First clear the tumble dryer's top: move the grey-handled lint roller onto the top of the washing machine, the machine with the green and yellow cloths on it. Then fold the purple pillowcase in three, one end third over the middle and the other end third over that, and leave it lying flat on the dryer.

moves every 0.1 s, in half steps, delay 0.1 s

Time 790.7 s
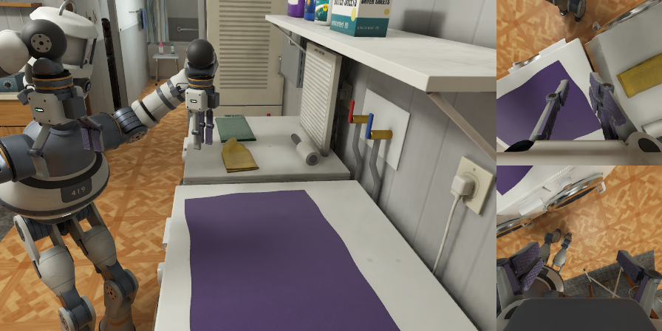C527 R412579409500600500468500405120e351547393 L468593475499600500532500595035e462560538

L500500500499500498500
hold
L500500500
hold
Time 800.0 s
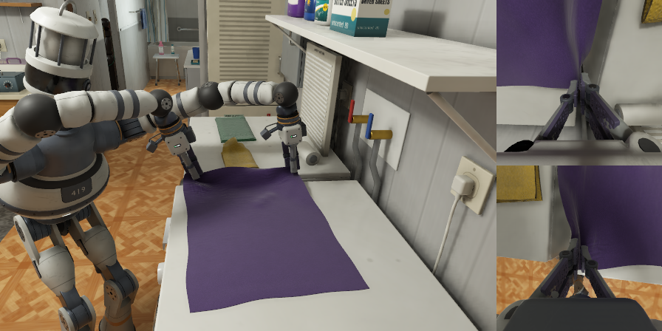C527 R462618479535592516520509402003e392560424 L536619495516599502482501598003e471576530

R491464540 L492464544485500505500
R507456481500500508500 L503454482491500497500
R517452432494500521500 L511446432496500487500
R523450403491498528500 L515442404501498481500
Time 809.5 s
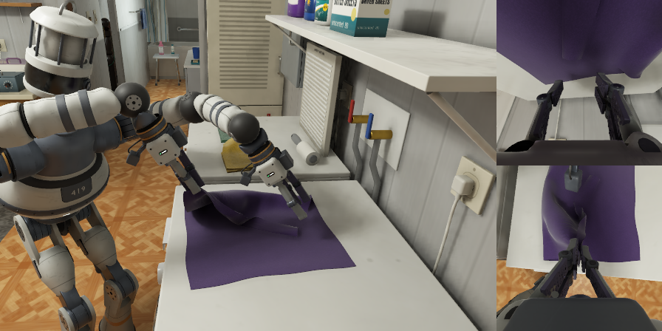C527 R469601424548587511519502402004e378562396 L531614429558581491515500599056e462574492

R497536484 L469502488509518510500
R498514494499500496500
L498502501
R500498500500500500500
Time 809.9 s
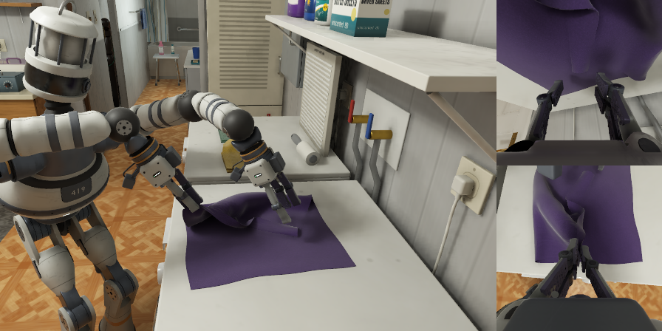C527 R468609420554583511519500402004e374564390 L524615426552585489528495596056e462573491

hold
hold
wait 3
L500502500
L505520503
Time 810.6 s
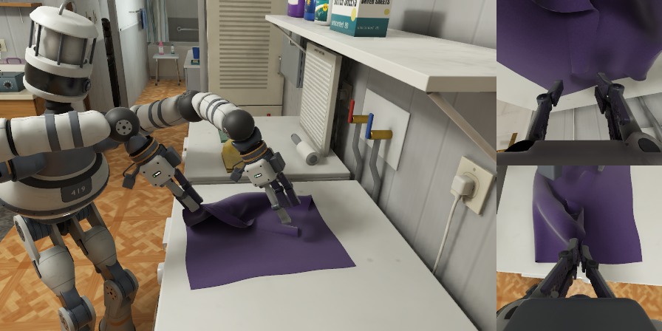C527 R468609420554583511519500402004e374564390 L524615426551585489528495596056e462574491

L508538506
L510546505
L507540502
L501528496
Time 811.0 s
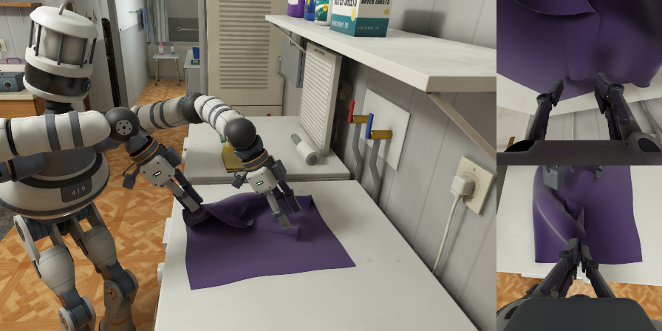C527 R469609420554583511519500402004e374564390 L526621427551585490528495596056e463576492

L497518488
L494508479
L491502471
L488500468
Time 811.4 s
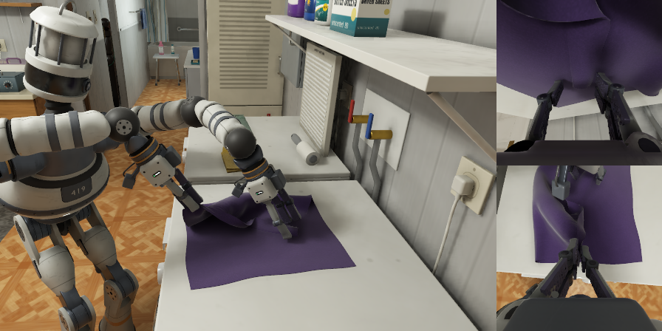C527 R468609420554583511519500402004e374564390 L525625425551585489528495596056e463578490

L489500470
L494500481
L498500492
hold
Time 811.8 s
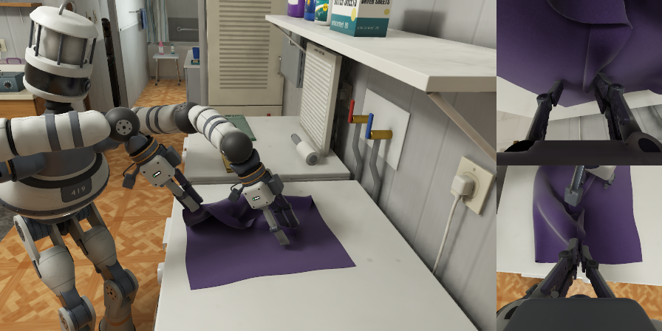C527 R468609420554583511519500402004e374564390 L523625419551585490528495596056e460580484

hold
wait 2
L501500502500500500460
L501500504500500500460
L502500506500500500460
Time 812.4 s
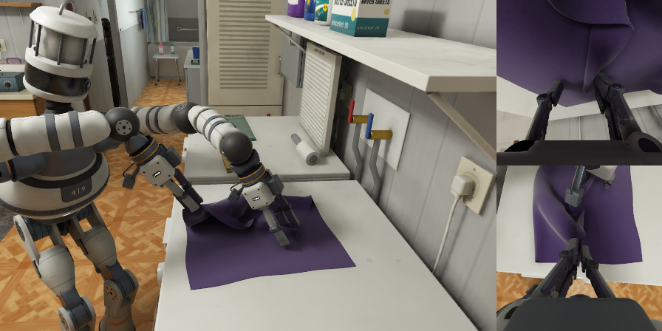C527 R468609420554583511519500402004e374564390 L523625419551585489528495596056e460580484

L504498507
L502500508500500500460
L502500506500500500481
hold
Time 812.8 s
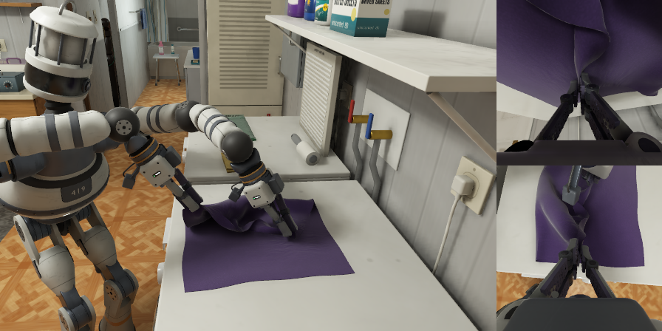C527 R468609420554583511519500402004e374564390 L524626421551585490528495596002e460579485

hold
L500500500
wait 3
R500474513500500506500 L513462515500488492500
R499448525500500513500e523484535 L526426530497476484500e494472508
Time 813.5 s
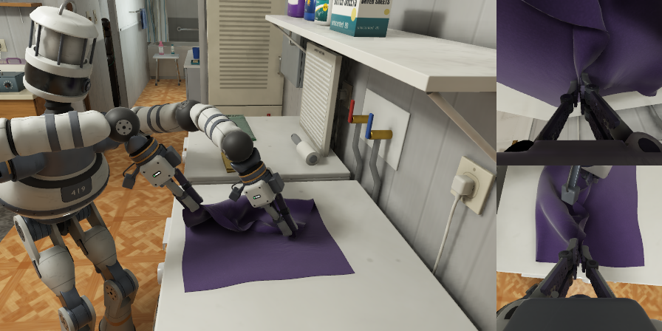C527 R468609420554584511519500402004e374564390 L524625421552585490527495596002e461579486

R498432536499500517500 L531404543496470478500e491466511
R499438538499500517500 L531410549496470480500
R499446544500500515500 L532418559495470485500
R496452551501502510500 L533426569494468487500
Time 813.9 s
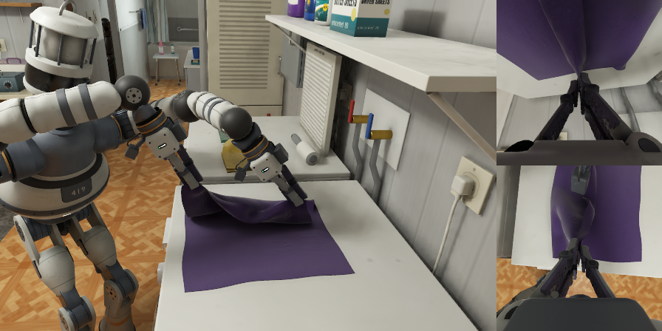C527 R468596427544589511519502402004e380560399 L530607430564577499507495600002e459573488

R496458556501502510500 L533434578495468489500
R497462553501500510500 L530440579494470493500
R496474551499500511500 L522456573489482505500
R496486549497500509500 L513474565482496518500
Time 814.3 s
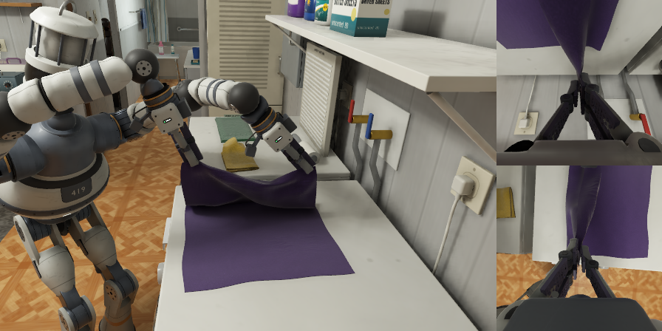C527 R467587438537592511518504402004e384556411 L536593445567574509486501599002e459567493

R497494547495502510500 L507486558476504526500
R496496543495502510500 L502492556475508528500
R495500541495502510500 L502496556475508528500
R494504543495500510500 L500502556477508528500
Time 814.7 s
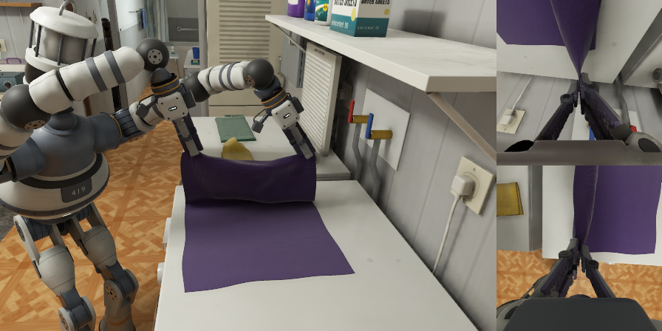C527 R466586447531595507516502401004e388555422 L538591457554584494488514598002e463563506

R493522554499500511500 L500520563484504530500e521520548
R492540565504498513500 L496540572495502531500e523524537
R491558569509498516500 L494562577506502534500e520530525
R492558565511498516500 L492564573509502531500
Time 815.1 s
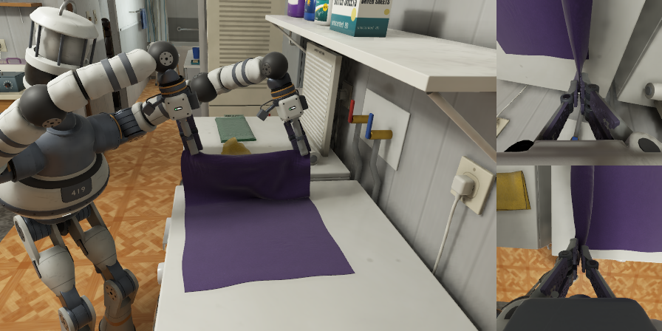C527 R465591459522597507517504401004e392557431 L537596471535593485487520597002e467566517

R494542543509498510500 L493546548508500521500
L497518520
hold
hold
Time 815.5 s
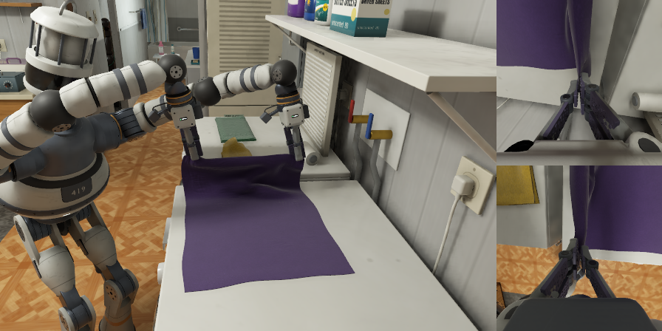C527 R464598466517598512517509402004e395561434 L536603479523597489486515598002e469570520

hold
hold
hold
hold
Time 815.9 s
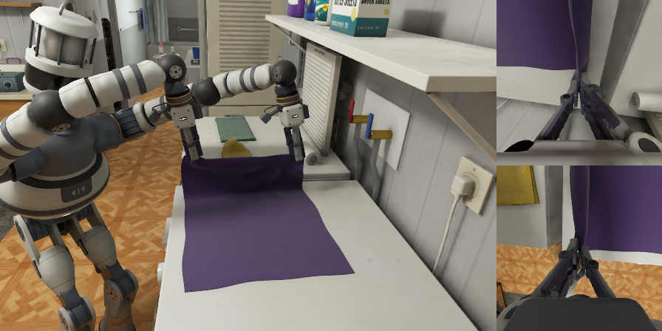C527 R464598466517598512517509402004e395561433 L536603479523597489486515598002e469570519

hold
hold
hold
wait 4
R503498468491502497500 L504490470502498487500
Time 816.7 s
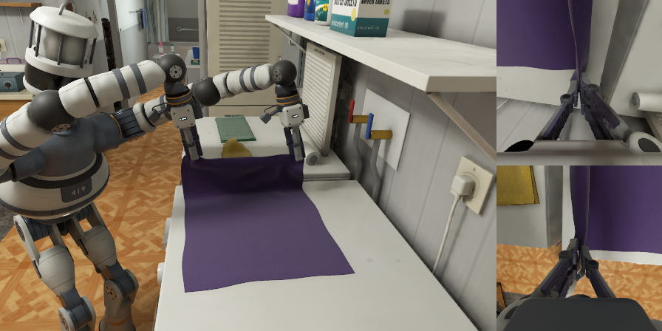C527 R464598466517598512517509402004e395561433 L536603479524597489486515598002e469570519

R506502436484502494500 L508484437505498475500
R509526418489502499500e498510452 L508504422506498471500
R513552417497500505500 L509534424507498475500
R516570420502500508500 L511554432506498477500
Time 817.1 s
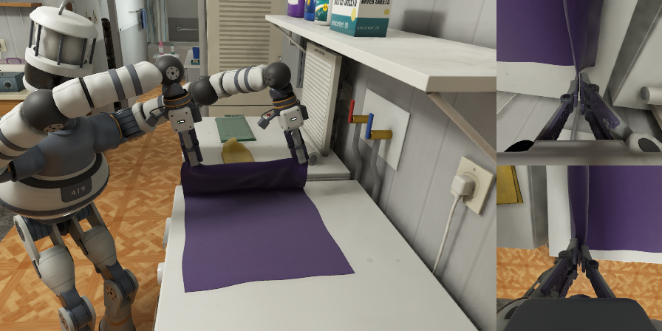C527 R465600456519598505516502401004e394560428 L537602469536593493486513598002e468569515

R514572421502500508500 L511558430506498479500
R512570419502500508500 L509556431506498479500
R512568421502500508500 L509558431506498479500
R512564430 L508558437504498486500
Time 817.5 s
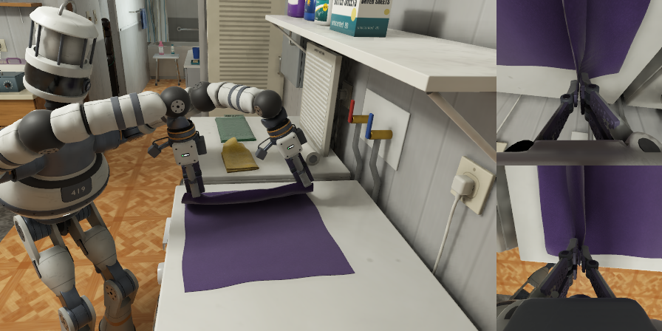C527 R468614440513599508516505401004e396568418 L539613455549587498486510599002e468572507

R511558440 L508554443
R506534465498500501500 L506534465499500498500
R502514487
hold
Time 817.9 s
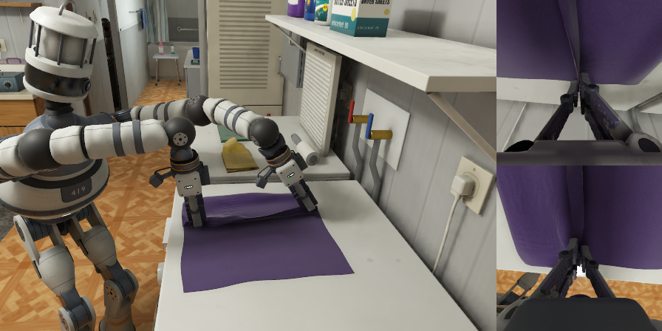C527 R470625428511599509516507402004e397575413 L541623444554584501486508599002e466579495

L501502502
hold
hold
hold
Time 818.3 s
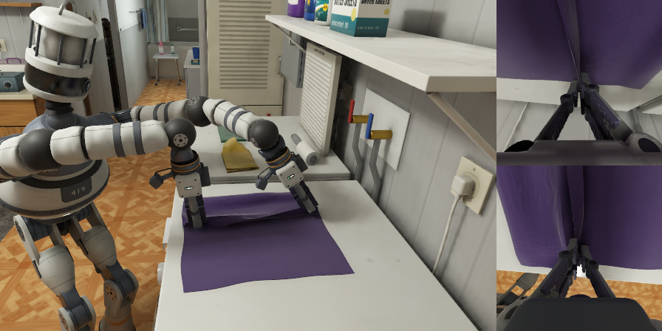C527 R470625427511599508516506402004e397575413 L541624444555584500486509599002e466579496

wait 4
L502500491498500494500
L503498482497502490500e504504499
L502498479497502488500
L502500479497500490500
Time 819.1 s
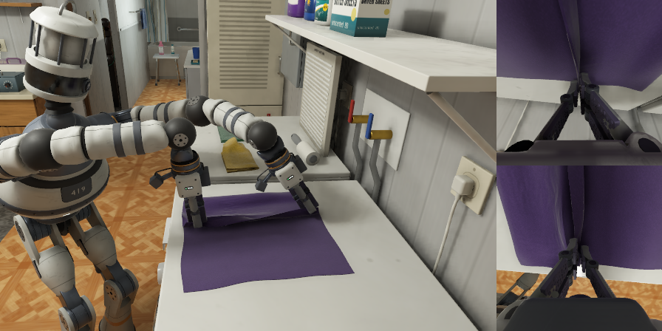C527 R470625427511599508516506402004e397575413 L541623442557582499487510599002e466579496

L502500487498500492500
hold
L502500499
hold
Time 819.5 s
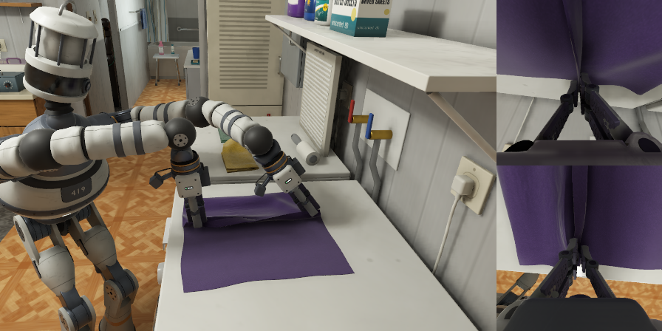C527 R470625427511599508516506402004e397575413 L541623440561579498488512599002e466579495

hold
hold
R500502500500500500517 L500500500500500500520
hold
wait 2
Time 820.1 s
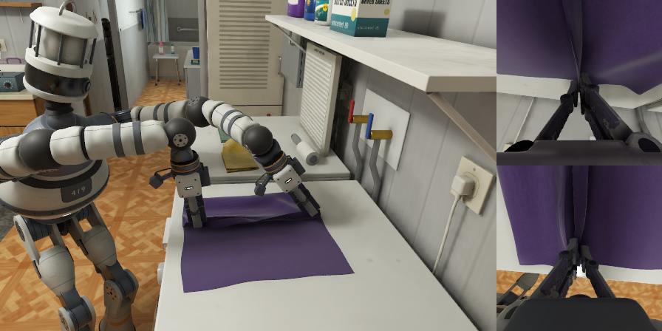C527 R470625427511599508516506402007e397575413 L541623440561579498488512599002e466579495

hold
hold
hold
hold
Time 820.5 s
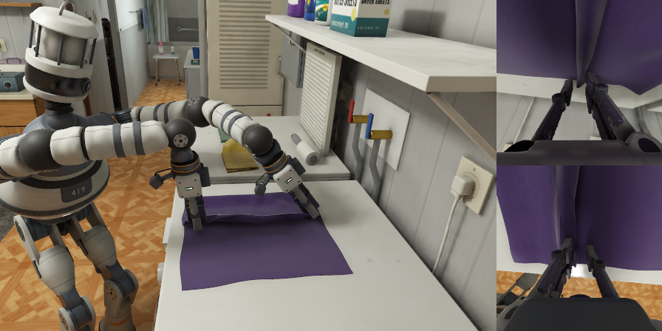C527 R470625427511599508516506402022e397575413 L541623440561579498488512599022e466579495

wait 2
R500500494500500500520 L502500493498500501520
R500498487 L503498489498502499500
R503498482501500498500 L501496483495502497500
R503498480 L501492483494502495500
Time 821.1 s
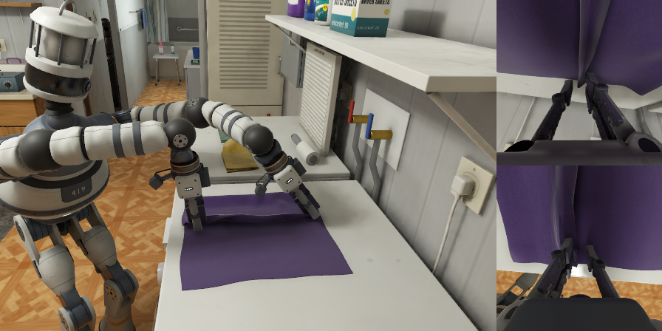C527 R470625426511599508516506402022e397575413 L542623438561579497488513598022e466580494

R503498480499500498500 L501492481494502495500
R502496479499500498500 L502492479493502496500
R503494476501500496500 L504492478493502498500
R503492474 L503490476493502498500
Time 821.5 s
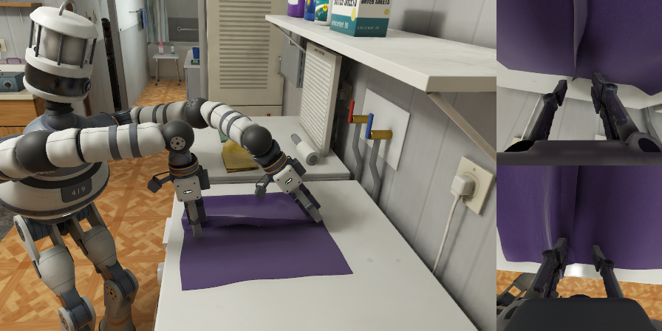C527 R471625422513599508516506402042e397575411 L542622435564577493490518598042e465579493

R505494474501500496500 L505492474493502496500
R505496474 L505494474492504494500
R504498472499500496500 L505496474492504494500
R504498472 L505496474490502495500
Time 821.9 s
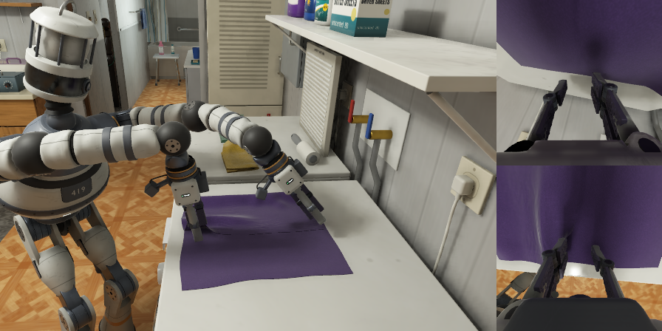C527 R472623417515598509516507402042e396576409 L543620429565575488492523597042e464581490

R503500482499500498500 L501498483
R502500493
hold
hold
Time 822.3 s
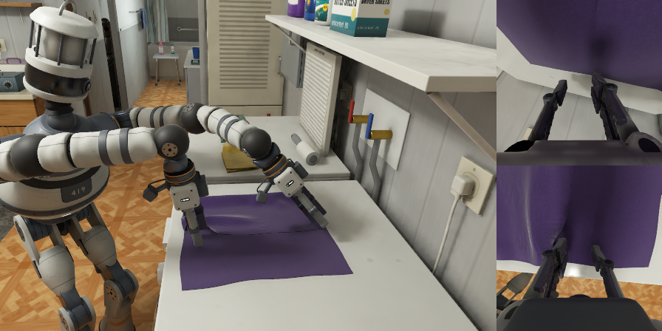C527 R472623413517598509517506402042e396576409 L543620426567573484494527596042e463582488

hold
R500492500501500498500 L494486502
R498482501 L487468504502500501500
R498478499501500498500 L477456507505500503500
R498478499499500498500 L471452507506500507500
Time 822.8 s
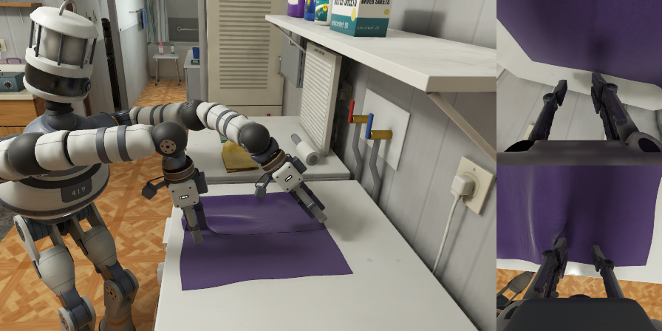C527 R472621413518598509517506402042e395575408 L541615427566573485494526596042e463579489

R498480499499500498500 L469452507507498508500
R498480499501500498500 L469454507507498508500
R498488501501500498500 L479470506
hold
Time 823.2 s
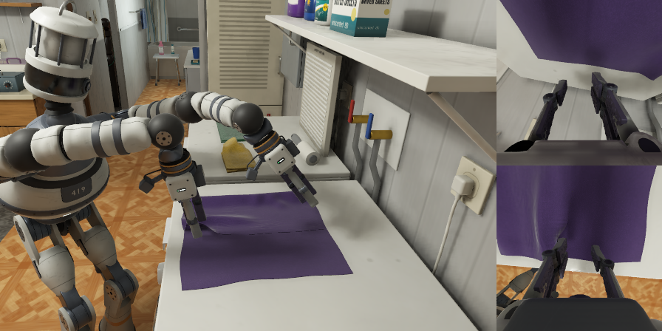C527 R471617413520598510517506402042e394573408 L535606428563577488492522597042e460574489

hold
hold
hold
R497506520499500504500e504508505
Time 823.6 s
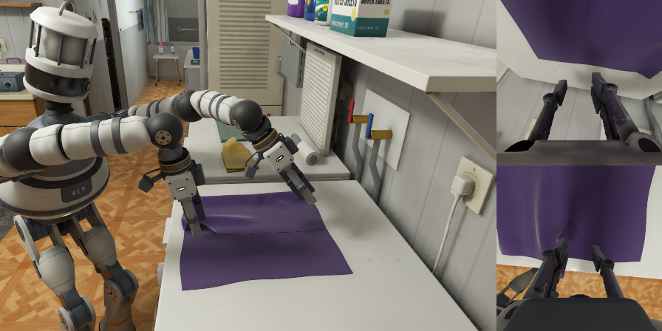C527 R471617413520598510517506402042e393573408 L535606428563577489491521597042e460573489

R495512541498500507500
R494518550498500509500
R494522543498500509500
R495530526
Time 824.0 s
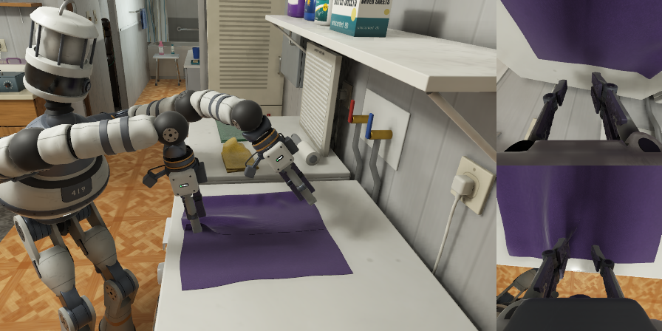C527 R470619420515598509516506402042e395573410 L535606428563577489491521597042e460573489

R499534511
R502526491
R503516482
R503508476
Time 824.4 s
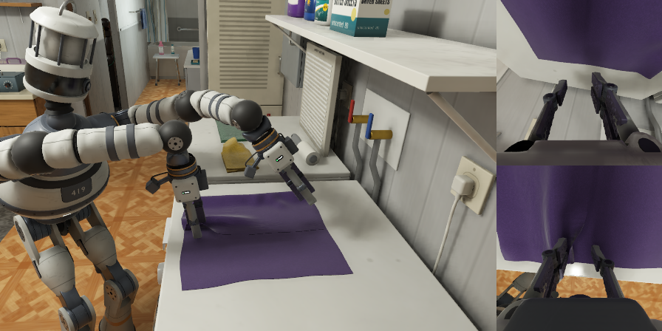C527 R470625421514599508516506402042e396575410 L535606428563577489491521597042e460573489

R505504474
R505500469
R505498469
R504494470
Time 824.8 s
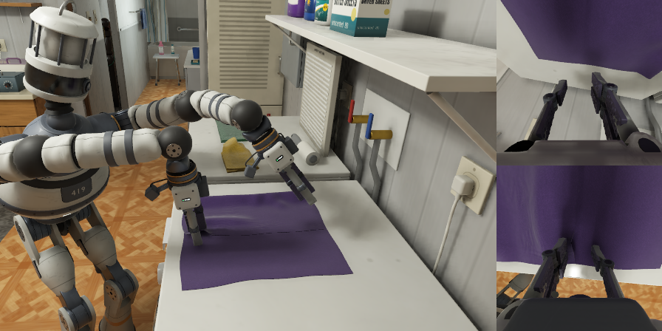C527 R471626416514599509516506402042e396577409 L535606428563577489491521597042e460573489

R502486472498500499500
R499468484496500495500
R498456492496500493500
R498466499496500495500
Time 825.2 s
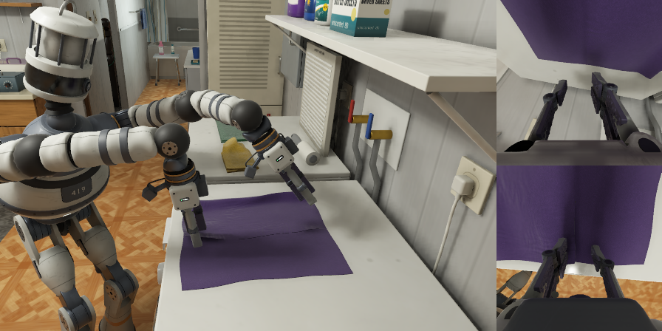C527 R472621411516598507517505401042e396577410 L535606428563577489491521597042e460573489

R498486501
hold
R500500500
hold
hold
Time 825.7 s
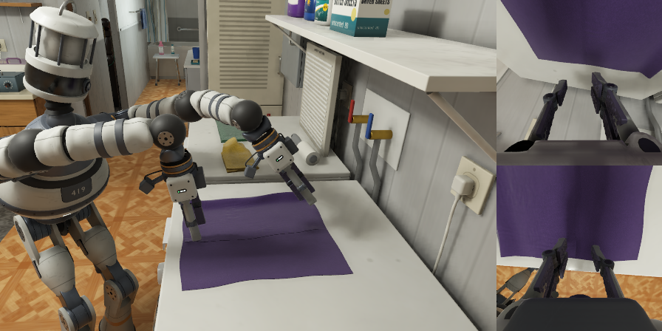C527 R471618411517598506517503401042e395574409 L535606428563577489491521597042e460573489

R503500537501500498530 L495512533508498512530
R506500575503500495500 L491524567513498523500
R506500596502502493500e498486507 L490530586513498530500e529500548
R506500596502502493500 L491532588514496531500
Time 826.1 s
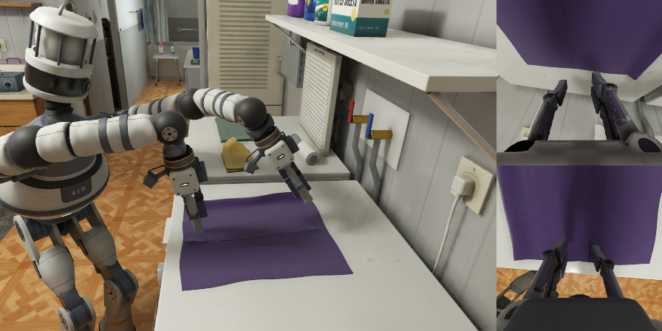C527 R472618421520598507516504401042e394572410 L534609437555583494489515598042e462572492

R507500594504500493500 L490534586515496531500
R505500594504500493500 L488532587515498531500
R505498594504500493500 L487532589516498533500
R505500588505500494500 L487530583515496531500
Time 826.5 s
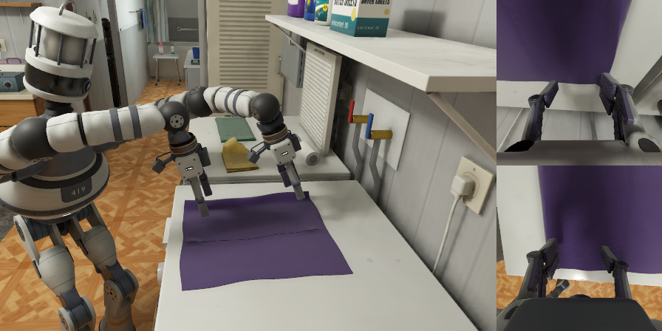C527 R473618440525597508516504401072e395569414 L532615454536593503485503599072e466573501

R504500555503500497500 L493520554510498520500
R501500523
L497502505
hold
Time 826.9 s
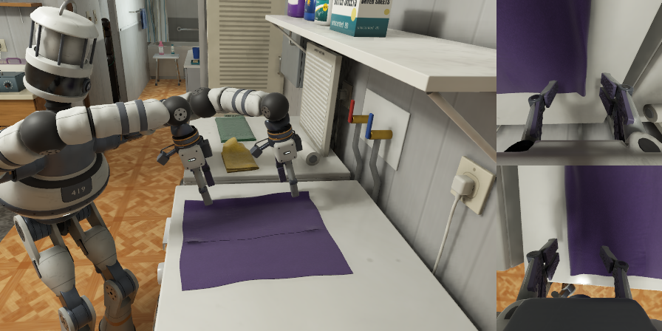C527 R474618450526596509516505401072e396568419 L531618463525596508484496599072e468575504

hold
hold
R500516500 L500516500
R500530500 L500532500
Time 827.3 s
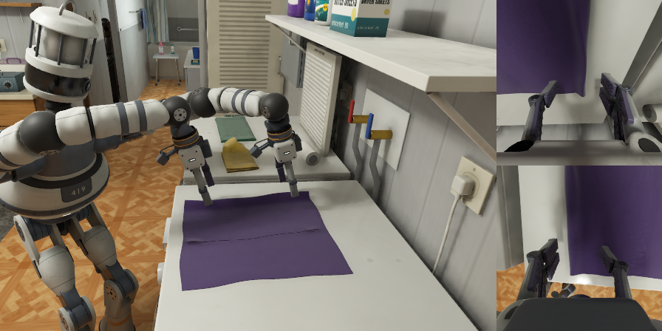C527 R474618450527596510516506401072e396568419 L530618463525596509484495599072e468575504

R502538499e505518488 L502540499
R501536502e505518488 L501536502
R498524509 L499524511
R497510518 L497510518
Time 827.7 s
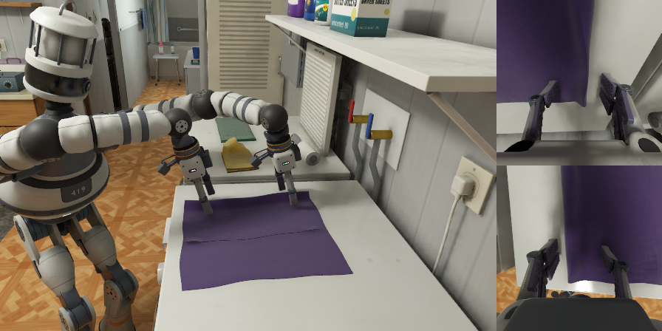C527 R474626450526596510516506401072e397571417 L530626463525596509484495599072e469577507

R495502525 L494502523e508500533
R495500526 L495500525
R497500526 L495500526
R497500524 L497500524
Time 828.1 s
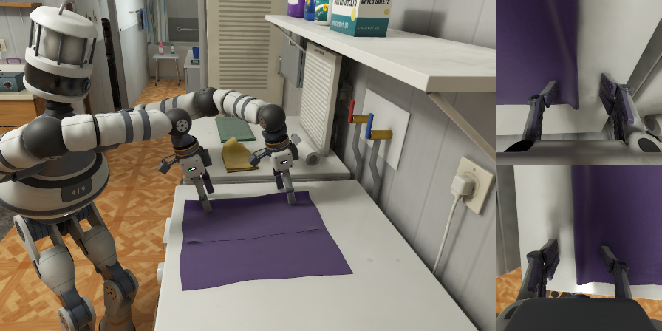C527 R473626455526596510516505401072e397571418 L530627468526596509484495599072e471576513

R498500515 L496500516
R498500507
hold
hold
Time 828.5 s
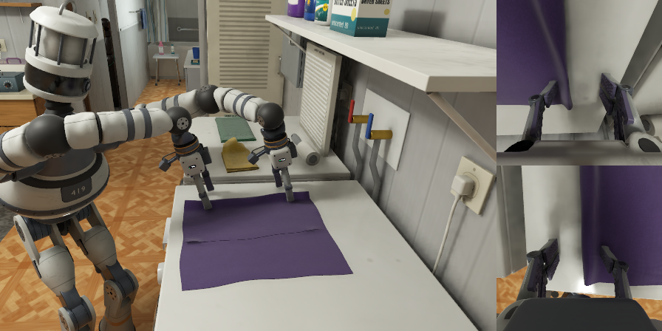C527 R472626458526596510516505401072e398570420 L529627470525596508484496599072e471576517

hold
R503484495 L503484495
R503466489 L503466491
R501450489 L501448489
R500446492 L500446492
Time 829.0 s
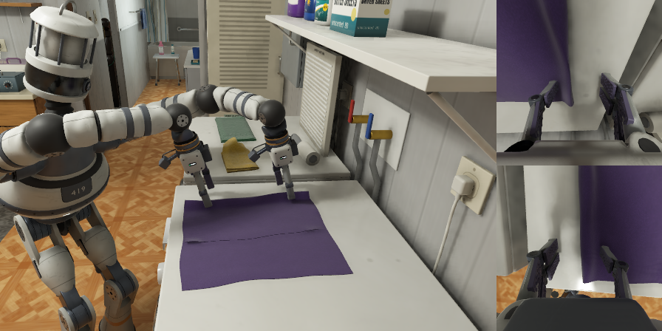C527 R473623457527596510516506401072e397569420 L530623470525596509484495599072e471575515

R501462498 L501462496
hold
hold
hold
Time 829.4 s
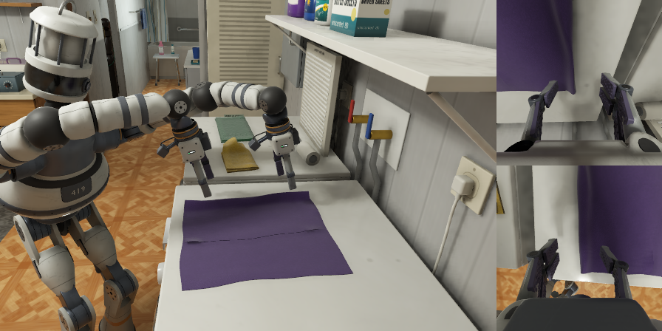C527 R473616456526596510516506401072e396567422 L529616469525596509484495599072e469572512

hold
R507488460493490496460 L487500477491478505460
R514478421486480494460 L473502452482456510460
R517476397483474492460 L464508436479446513460
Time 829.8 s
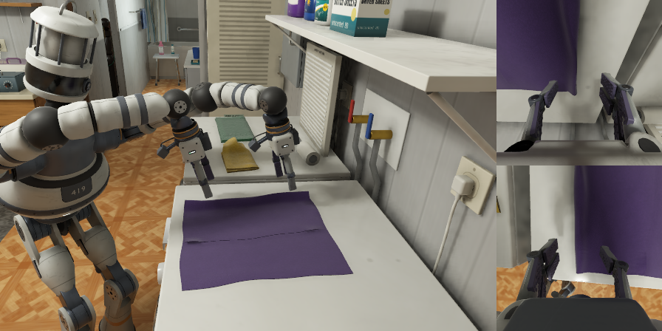C527 R474614451528596508520502402072e396567421 L528616466522597507475499597072e469572510

R516482399482474495500 L465514437479446514460
R518488399479474494500e496512472 L468524441479446514460
R519496396479476494460e498516473 L471528444481448514469
R519508396481476493460e497520470 L480520462488466510500
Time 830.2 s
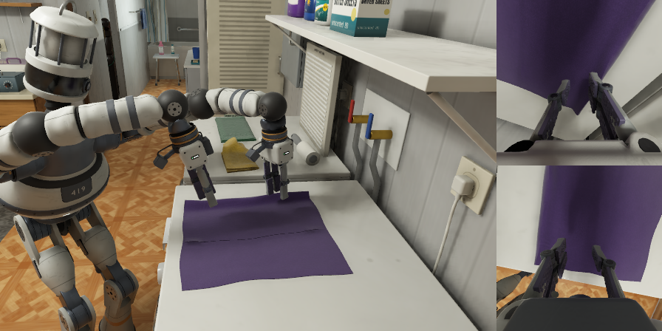C527 R477611430531595501538489408033e395567416 L521620453512599499440508580032e467575501

R519514401479476494468 L491506484
R517524401480476496500 L498502499
R519530403480476496500
R518536405480476496500
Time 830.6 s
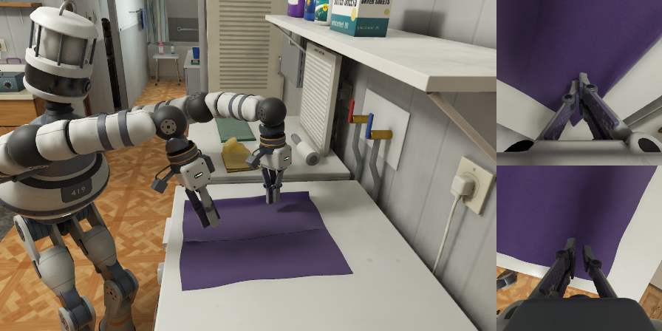C527 R481614410534594495553476418000e394572410 L519621450509600497432509573000e466577498

R518536411480478496500 L500500500
R510524443487486498500
R506512477
hold
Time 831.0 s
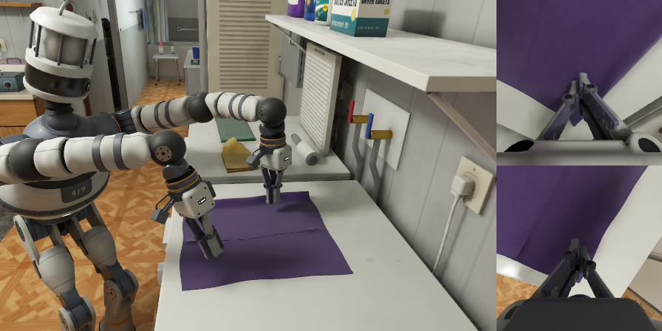C527 R483620395537592490562467429000e395578407 L519621450509600497432509573000e467577498

hold
hold
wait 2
R501498502
hold
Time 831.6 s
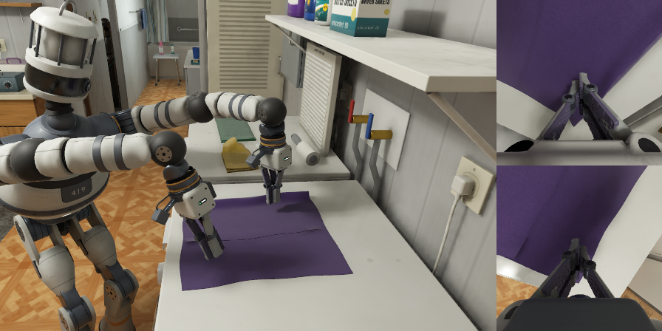C527 R484620395537592489562467429000e396578407 L519621450509600497432509573000e467577498

R501500502
hold
hold
hold
R500518500 L500518500
